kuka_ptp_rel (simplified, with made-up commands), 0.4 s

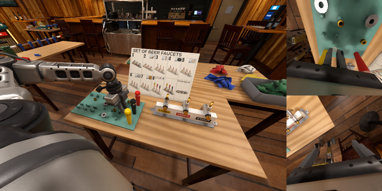R joints 119 61 -89 106 112 -111 50, 377 -281 311, 0 0 -100, 0 -100 0, 110. L joints 71 88 -84 126 90 -71 135, 319 315 64, 3 -20 -98, 99 15 0, 14. Torso joints 456. Base. Head 34 42. Camera 109 47 455, 61 42 -67, 57 -82 0

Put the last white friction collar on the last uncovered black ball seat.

R: PTP_REL {A1 -0.05, A2 -0.05, A3 -0.03, A4 -0.13, A5 -0.05, A6 0.01, A7 -0.09}
L: PTP_REL {A1 7.36, A2 -0.78, A3 10.04, A4 -1.26, A5 10.04, A6 -14.10, A7 1.06}
L: GRIP(0.0)
